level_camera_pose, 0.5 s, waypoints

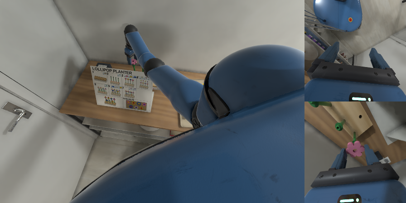R -145 619 708, -10 99 8, -63 0 -78, 55. L -237 751 -103, 0 100 0, -82 0 -58, 94. Base. Camera 824, 0 87 50, 100 0 0
R464655427490599508437500422055 L441688224500600500418500442094 B500500500

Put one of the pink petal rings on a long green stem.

R464661427490599508437500422045
